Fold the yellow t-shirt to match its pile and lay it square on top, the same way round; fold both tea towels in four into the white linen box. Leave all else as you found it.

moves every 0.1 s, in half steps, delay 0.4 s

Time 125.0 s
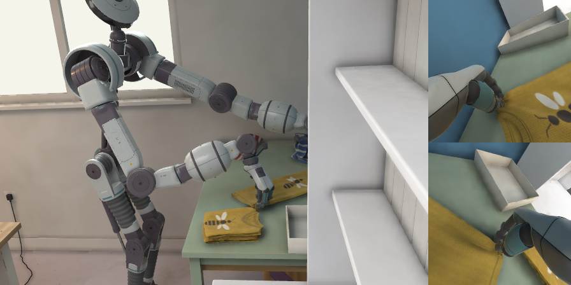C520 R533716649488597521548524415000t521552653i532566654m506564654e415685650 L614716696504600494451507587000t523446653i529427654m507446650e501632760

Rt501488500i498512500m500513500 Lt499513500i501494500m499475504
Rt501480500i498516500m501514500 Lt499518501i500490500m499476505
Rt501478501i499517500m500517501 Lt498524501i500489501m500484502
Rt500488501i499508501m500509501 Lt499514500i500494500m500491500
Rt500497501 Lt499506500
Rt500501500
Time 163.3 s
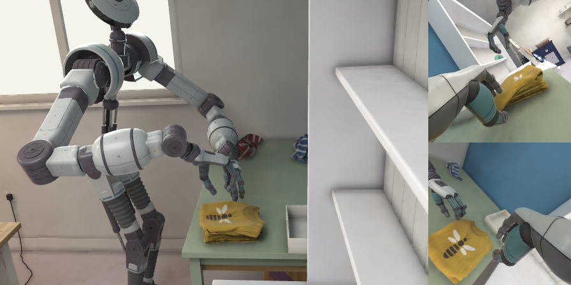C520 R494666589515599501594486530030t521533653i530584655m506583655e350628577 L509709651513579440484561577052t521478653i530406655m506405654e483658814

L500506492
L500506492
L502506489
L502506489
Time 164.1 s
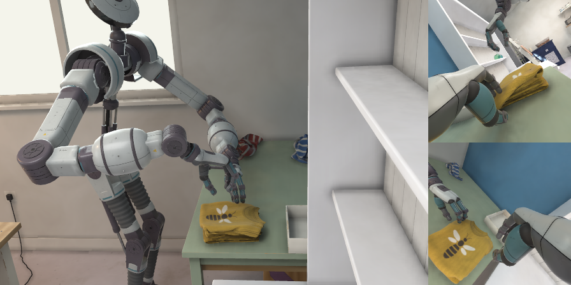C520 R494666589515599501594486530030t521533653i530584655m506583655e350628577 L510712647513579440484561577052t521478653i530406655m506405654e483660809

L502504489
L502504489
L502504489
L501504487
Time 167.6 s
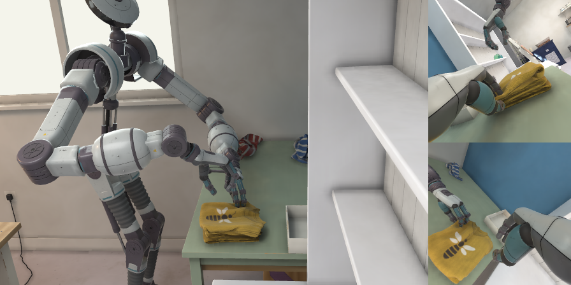C520 R494666589515599501594486530030t521533653i530584655m506583655e350628577 L510713642513579439484562577016t521450653i530415655m505413655e483661804

Lt503474487i499522493m501512496
hold
hold
hold
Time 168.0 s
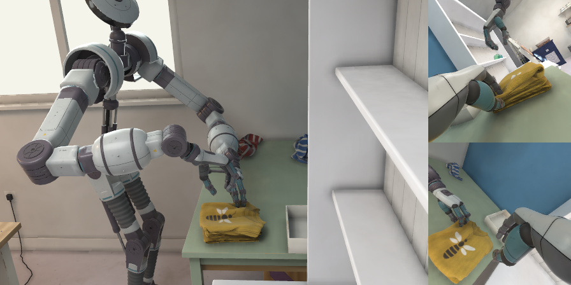C520 R494666589515599501594486530030t521533653i530584655m506583655e350628577 L510713642513578439484562577007t522442652i530416655m505414654e483661804

L500506502502500502500
hold
hold
hold
hold
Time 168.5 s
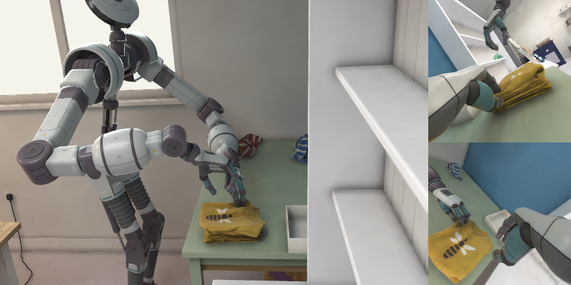C520 R494666589515599501594486530030t521533653i530584655m506583655e350628577 L510713641513578439484562577002t522439650i529417654m506416654e483661804

hold
L500508502
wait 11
L500498502
L499488504
L499478504
L500470502
L500466502
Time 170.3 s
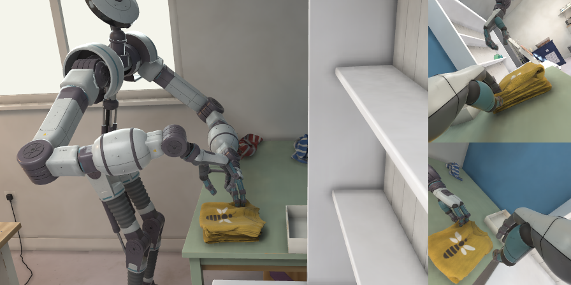C520 R494666589515599501594486530030t521533653i530584655m506583655e350628577 L510712642512579439484562577002t522439650i529417654m506417654e483661804

L498466502
L499470504
L499474504
L498480502
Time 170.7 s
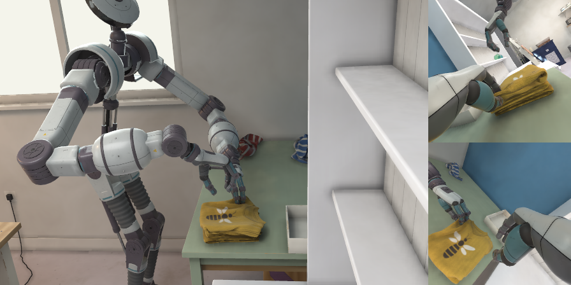C520 R494666589515599501594486530030t521533653i530584655m506583655e350627577 L510707642513579440484561577001t522439650i529417654m506418653e486657806

L500484500
L500490500
hold
hold
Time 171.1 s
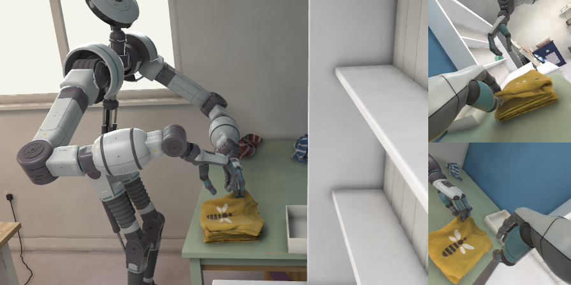C520 R494666589515599501594486530030t521533653i530584655m506583655e350628577 L510701643512579440484561577001t522439650i529417654m506418653e488654807

hold
hold
hold
hold
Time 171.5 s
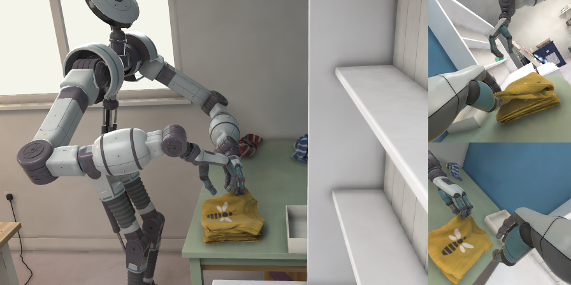C520 R494666589515599501594486530030t521533653i530584655m506583655e350628577 L510700643512579440484561577001t522439650i529417654m506418653e489653808

Le494510499
Le484520502
Le478526501
Le477526499
L498502500502500500500e475528499
Le473530500
Le471530498
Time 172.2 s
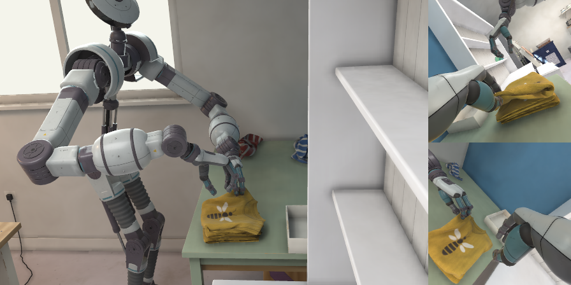C520 R494666589515599501594486530030t521533653i530584655m506583655e350628577 L510699643512579440484561577001t522439650i529417654m506418653e486656808

L500500502e467532497
Le464536496
Le459540493
Le463536492
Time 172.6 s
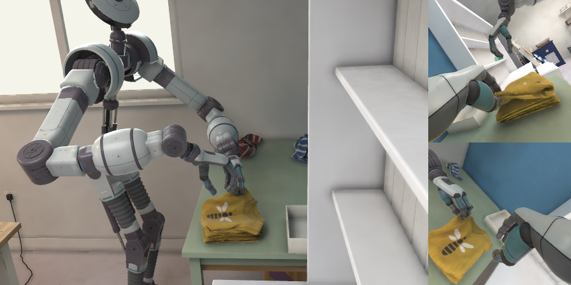C520 R494666589515599501594486530030t521533653i530584655m506583655e350628577 L510700643512580441484561578001t522439650i529417654m506418653e481662807

Le478520495
Le491508498
Le496502501
Le498500500
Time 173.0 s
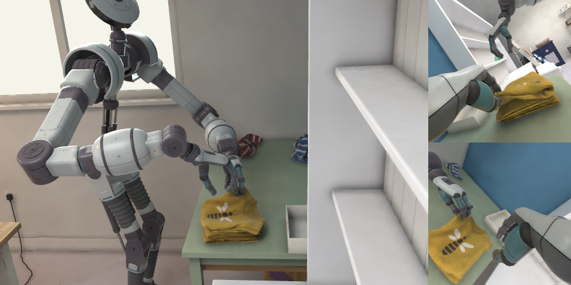C520 R494666589515599501594486530030t521533653i530584655m506583655e350628577 L510700643513580441483561578001t522439650i529417654m506418653e474669806

Le500500500
Le500500500
Le500500500
hold
hold
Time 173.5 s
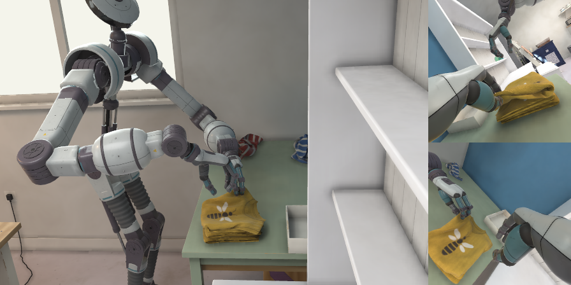C520 R494666589515599501594486530030t521533653i530584655m506583655e350628577 L510700643513579441483561578001t522439650i529417654m506418653e473670806

L506504501
L513510501498502500500
L519516504
L523522503
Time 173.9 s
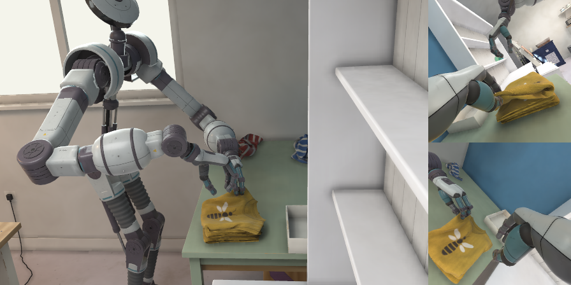C520 R494666589515599501594486530030t521533653i530584655m506583655e350628577 L510700643513579441483561578001t522439650i529417654m506418653e473670806

L521528503
L517530502500502500500
L515528501
L510526500
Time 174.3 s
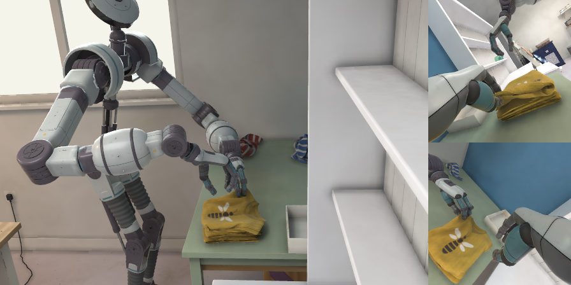C520 R494666589515599501594486530030t521533653i530584655m506583655e350628577 L514703643512579440484561577001t522439650i529417654m506418653e477666806

L504524499
L504518499
L502510500
hold
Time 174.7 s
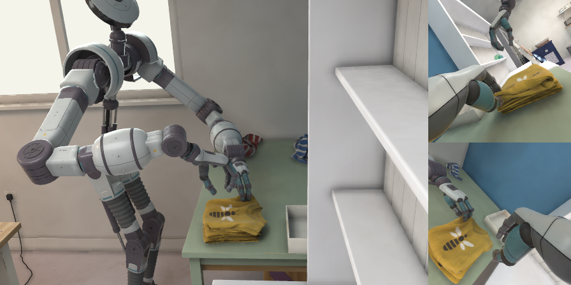C520 R494666589515599501594486530030t521533653i530584655m506583655e350627577 L517709644512579440484561577001t522439650i529417654m506418653e482662805

hold
hold
hold
hold
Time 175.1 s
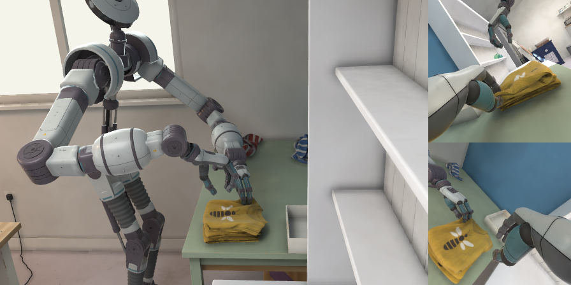C520 R494666589515599501594486530030t521533653i530584655m506583655e350628577 L517711644512579440485561577001t522439650i529417654m506418653e482661805

Lt502486493i500517495m500505498
Lt501506500i500508498m500500499
Lt500527503i501497500m500495501
Lt500526502i501493500m500493501
Lt499530502i501490501
Lt499515501i500493501
Lt500506500i500497500
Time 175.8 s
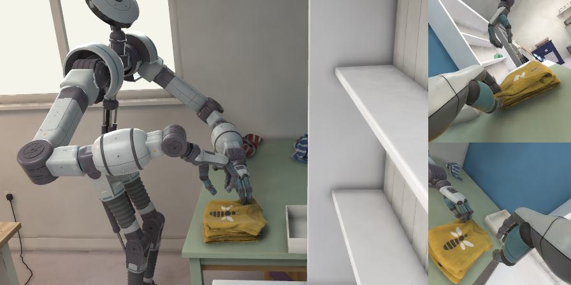C520 R494666589515599501594486530030t521533653i530584655m506583655e350628577 L517711644512579440484561577009t522448651i529420654m506417653e482661805

Li500501500
hold
hold
hold
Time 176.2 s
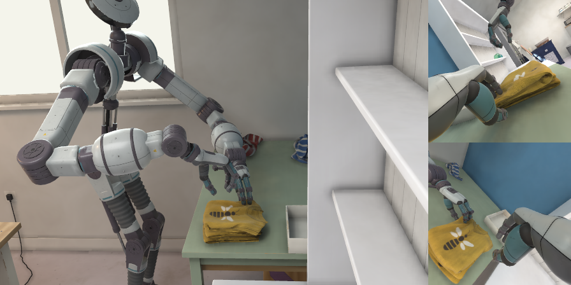C520 R494666589515599501594486530030t521533653i530584655m506583655e350628577 L517711644512579440484561577041t521473653i530411655m506411654e482661805

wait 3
L500498508498500500500
L498496519
L498494529496498499500
L498488535493498497500
L506484534493504497500
L515476521494510499500
L527474512494512499500e592386498
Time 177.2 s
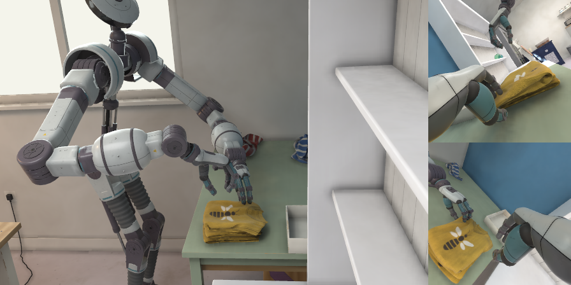C520 R494666588515599501594486530030t521533653i530584655m506583655e350628577 L517711646512578439484562577041t521473653i530411655m506411654e481661808

L532478507494512501500e582390483
L533476503496512501500e568402476
L533472499496510501500
L526478498498508500500
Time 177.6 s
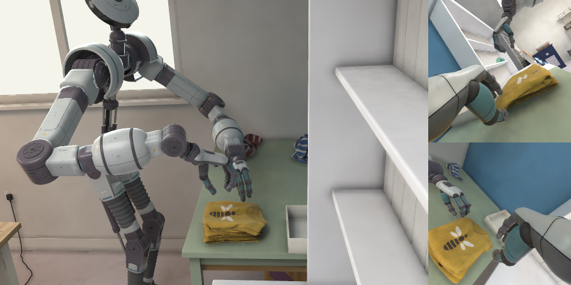C520 R494666589515599501594486530030t521533653i530584655m506583655e350627577 L519706652511575435488566574041t522473653i530412655m506411654e492648812

L522486497500506500500
L517488494500504500500
hold
L502498500
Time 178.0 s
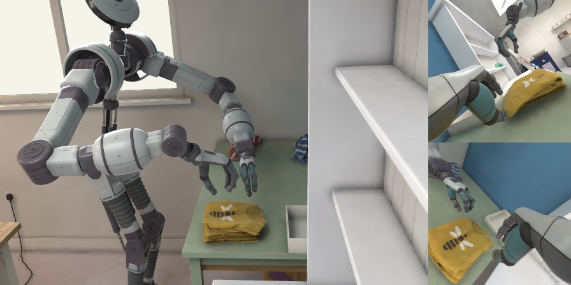C520 R494666589515599501594486530030t521533653i530584655m506583655e350628577 L525701652506572431493569572041t522473653i530412655m506411654e502632808

hold
hold
R508508488503492495500t500498500i500502499m500503499
R514520472506486490500t500494500i500506499m500506499
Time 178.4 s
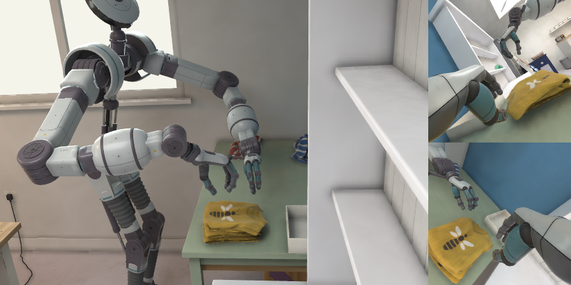C520 R494666589515599501594486530030t521533653i530584655m506583655e350628577 L528699652505572431495569572041t522473653i530412655m506411654e505628806

R520532461510480488500t500493500i500507500m500507500
R523538458511478487500
R524542460511476485500
R525544464511474485500
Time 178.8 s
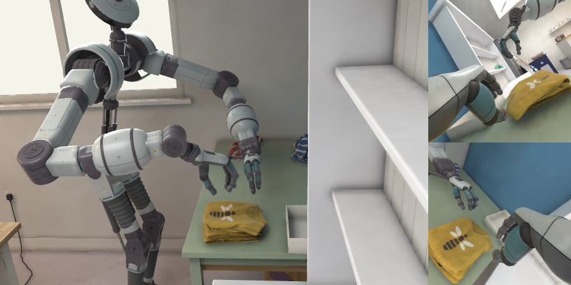C520 R495667587517599503593483534032t521532653i530584655m506585654e351630578 L528699652505572431495569572041t522473653i530412655m506411654e505628806

R524546468511474483500
R525548474511474483500
R526554480513476485500
R528554486513476487500
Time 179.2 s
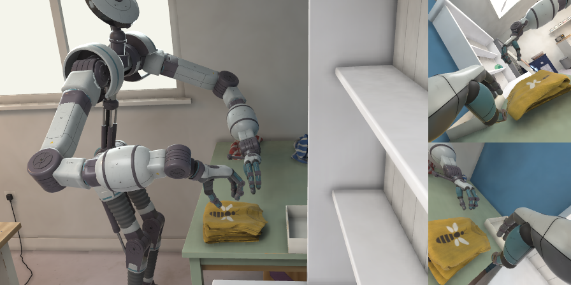C520 R500675579526596514584471546044t521526653i530590655m506590655e359642583 L528699652505572431495569572041t522473653i530412655m506411654e505628806

R526558488514476489500
R524560490514474489500
R523564493516474488500
R523564495514476489500
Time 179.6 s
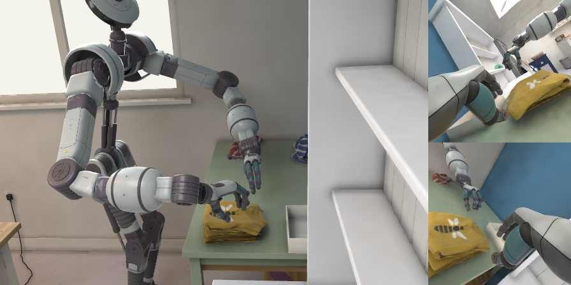C520 R505685574534590529569456557044t521526653i530591655m506590655e374652590 L528699652505572431495569572041t522473653i530412655m506411654e505628806

R521562495512478491500
R520554498510480492500
R514542499507484494500
R510534500505488497500
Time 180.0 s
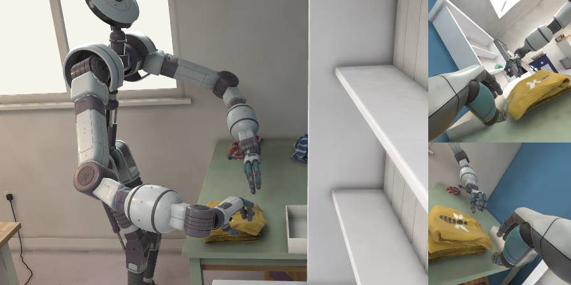C520 R510698574536582545552442563044t521526653i530591655m506590655e396655595 L528699652505572431495569572041t522473653i530412655m506411654e505628806

R504520499502492500500
hold
hold
hold
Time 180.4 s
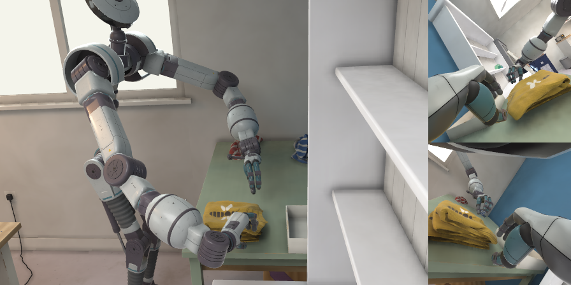C520 R514708574536575556539433563044t521525653i530591655m506590655e420646599 L528699652505572431495569572041t522473653i530412655m506411654e505628806

hold
hold
R507504511
R514506524
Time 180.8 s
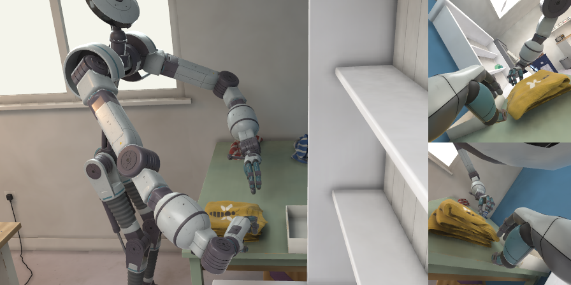C520 R514710574534574558537433564044t521525653i530591655m506590655e424644599 L528699652505572431495569572041t522473653i530412655m506411654e505628806

R519508537
R522506542
R523504540
R520502534500502500500
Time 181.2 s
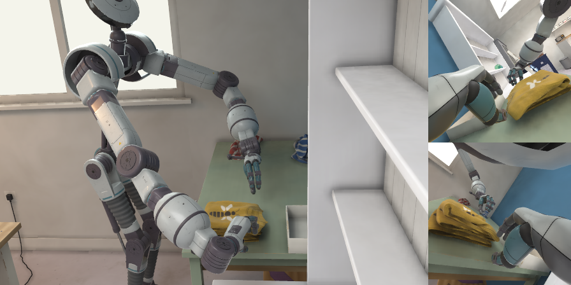C520 R515710576534574557538433564044t521525653i530591655m506590655e422646600 L528699652505572431495569572041t522473653i530412655m506411654e505628806

R517500529
R512500524
R507500513
hold
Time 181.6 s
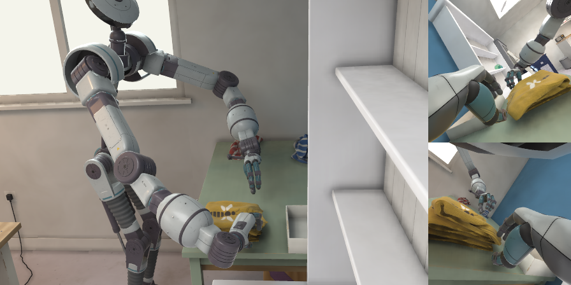C520 R520711584534575557538434564044t521525653i530591655m506590655e419652603 L528699652505572431495569572041t522473653i530412655m506411654e505628806

hold
hold
Rt500504500i500496500m500496500
Rt500505500i500494500m500495500
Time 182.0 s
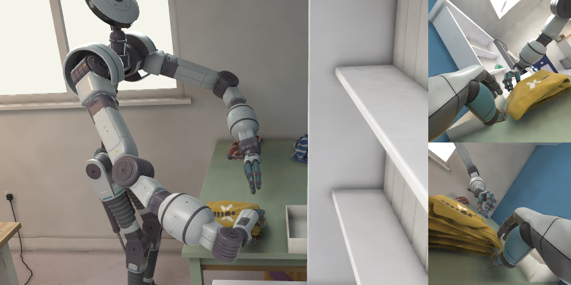C520 R522711588534575557539434564044t521525653i530591655m506590655e418654604 L528699652505572431495569572041t522473653i530412655m506411654e505628806

Rt500505500i500494500m500495500
Rt500504500i500494500m500495500
Rt500503500i500494500m500495500
Rt500503500i500494500m500495500
Rt500504500i500494500m500495500
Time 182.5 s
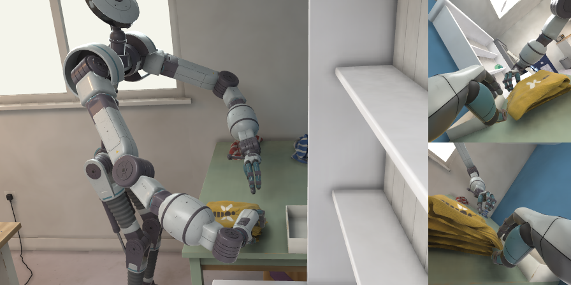C520 R522711588534575557539434564037t521529653i530586655m506586655e418654604 L528699652505572431495569572041t522473653i530412655m506411654e505628806

Rt500504500i500494500m500495500
Rt500504500i500493500m500495500
Rt500504500i500493500m500495500
Rt500504500i500493499m500495500
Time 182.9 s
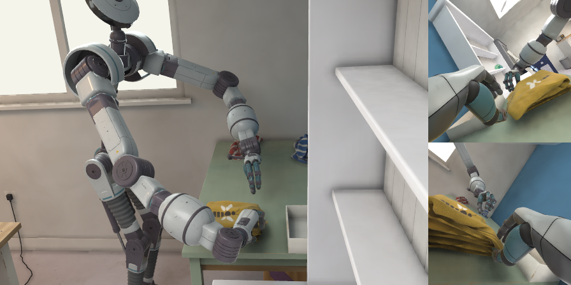C520 R522711588534575557539434564026t522533653i530579655m506580655e418654604 L528699652505572431495569572041t522473653i530412655m506411654e505628806

Rt500504500i500491499m500495500
Rt500505500i500491499m500495500
Rt500505500i500497499m500495500
Rt500505500m500494500
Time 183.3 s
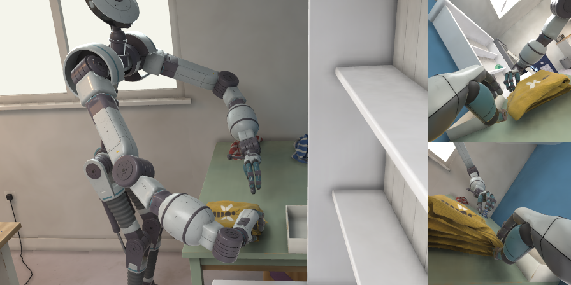C520 R522711588534575557538434564015t522538653i530573656m506574655e418654604 L528699652505572431495569572041t522473653i530412655m506411654e505628806

Rt500505500m500494500
Rt500505500m500494500
Rt499505500
Rt499505500m500497499
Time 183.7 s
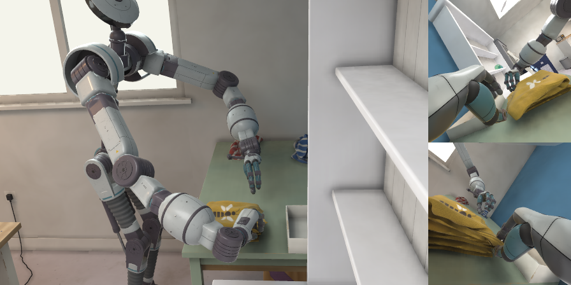C520 R522711588534575557538433564005t522543653i530570656m506568655e418654604 L528699652505572431495569572041t522473653i530412655m506411654e505628806

Rt500506500
Rt500507499
Rt500509497i500492498m500496498
Rt501519493i499484495m501492496
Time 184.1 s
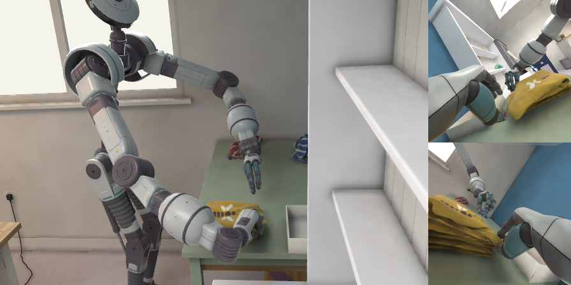C520 R522711588534575557538433564000t522547654i530572656m506562655e418654604 L528699652505572431495569572041t522473653i530412655m506411654e505628806

Rt503529487i499477491m501488494
Rt503532486i499476490m501488494
hold
hold
hold
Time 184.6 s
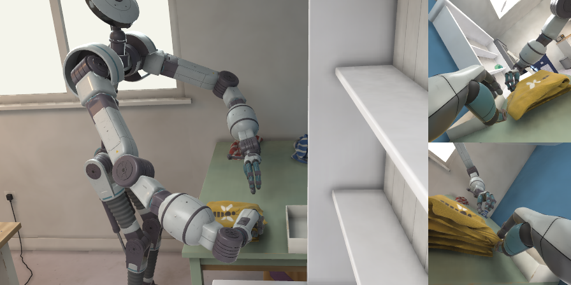C520 R522711588534575557538433564000t522551654i530570656m506562655e418654604 L528699652505572431495569572041t522473653i530412655m506411654e505628806

hold
hold
hold
hold
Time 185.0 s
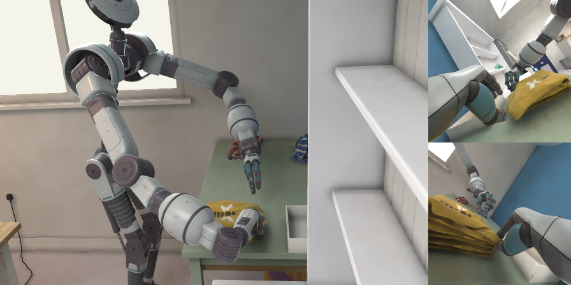C520 R522711588534575557538433564000t523552653i531570656m504560654e418654604 L528699652505572431495569572041t522473653i530412655m506411654e505628806

hold
R496486501
R492466500497500503500e456510485
R486446501495502503500e435512478
R480434502495504503500e427510477
R474432502495508503500e421508477
R469434501493510504500
R469442501493508504500
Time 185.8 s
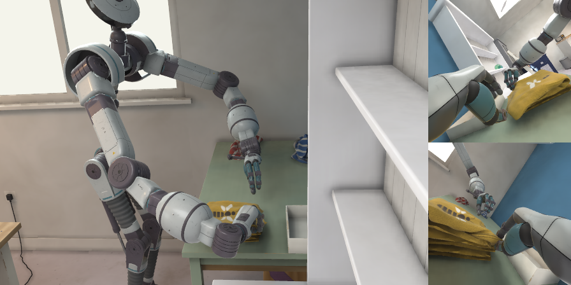C520 R521704587533577555540436565000t523552653i531570656m504559654e410656602 L528699652505572431495569572041t522473653i530412655m506411654e505628806

R469450501493508504500
R473460500497506503500
R478470501498504502500
R488484501
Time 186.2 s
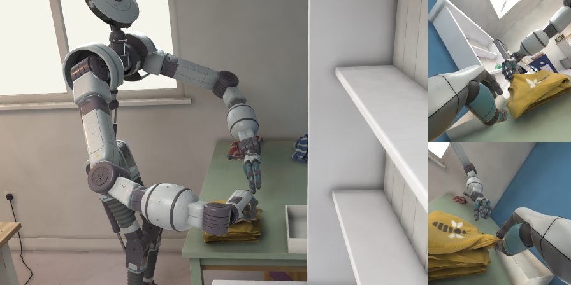C520 R515691588533581548546441567000t523552653i531570656m504559654e393657597 L528699652505572431495569572041t522473653i530412655m506411654e505627806

hold
R500502500500500500500
hold
R500500500
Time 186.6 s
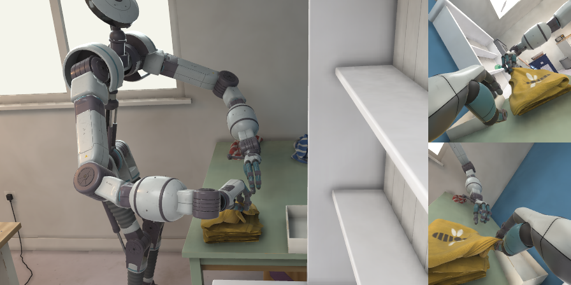C520 R510684588533583545549444567000t523553653i531570656m504559654e385656594 L528699652505572431495569572041t522473653i530412655m506411654e505628806

hold
hold
hold
hold
hold
